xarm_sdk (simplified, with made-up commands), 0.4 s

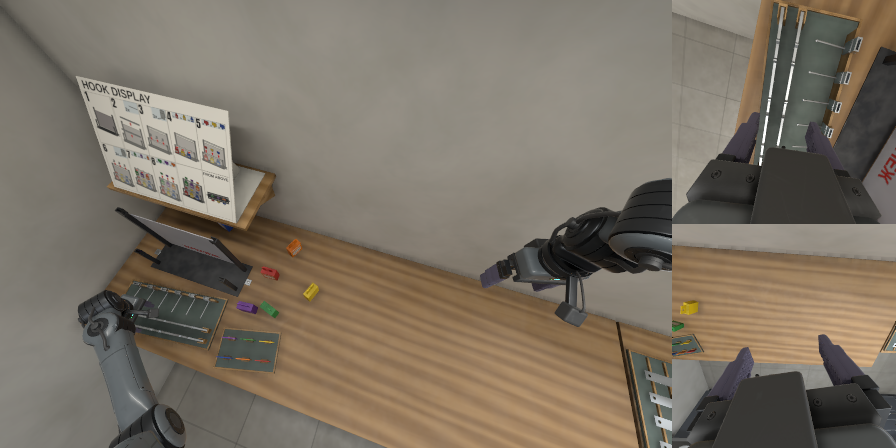R 391 -349 486, 0 0 -100, 0 -100 0, 94. L 304 643 133, 2 19 -98, 99 -13 -1, 67. Head 4 62. Camera 224 4 1006, 47 3 -88, 7 -100 0
right.set_servo_cartesian([390.9, -348.7, 485.8, 180.0, 0.0, 0.0])
right.set_gripper_position(850)
left.set_servo_cartesian([304.0, 642.5, 132.9, -179.7, -10.8, 82.2])
left.set_gripper_position(604)
head.move(3.9, 61.9)

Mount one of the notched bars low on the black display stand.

right.set_servo_cartesian([391.0, -348.5, 485.8, 180.0, 0.0, -0.1])
left.set_servo_cartesian([306.5, 643.3, 65.1, -180.0, -7.3, 82.3])
left.set_gripper_position(195)
